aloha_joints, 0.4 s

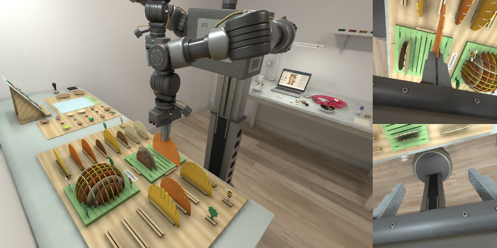R joints 120 19 -95 133 -74 24 -154, 368 -118 405, 0 0 -100, 0 -100 0, 110. L joints 95 13 -109 93 -72 4 79, 526 111 213, 0 0 -100, 100 0 0, 1. Torso joints 916. Base. Camera 913 555 613, -65 -58 -50, -69 72 5
[1.651, 0.234, -1.910, 1.618, -1.248, 0.062, 1.379, 0.01, 2.090, 0.335, -1.652, 2.327, -1.289, 0.417, -2.681, 1.00, 0.916, 0.000, 0.000, 0.000]

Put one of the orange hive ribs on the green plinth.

[1.560, -0.014, -1.940, 1.384, -1.204, 0.055, 1.410, 0.00, 2.090, 0.335, -1.652, 2.326, -1.289, 0.417, -2.682, 1.00, 0.916, 0.000, 0.000, 0.001]
